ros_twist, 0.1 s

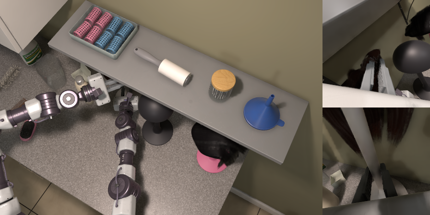R 821 236 120, 83 52 -21, 53 -85 0, 22. L 724 139 394, 81 -58 -6, -40 -48 -79, 11. Camera 242 -297 1473, 37 22 -90, 50 -87 -1

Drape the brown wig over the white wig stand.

right_twist: {linear: {x: 0.000, y: 0.000, z: 0.000}, angular: {x: 0.00, y: 0.00, z: 0.00}}
right_gripper: {position: 0.014}
left_twist: {linear: {x: -0.016, y: 0.024, z: -0.065}, angular: {x: 0.15, y: -0.03, z: -0.10}}
left_gripper: {position: 0.002}
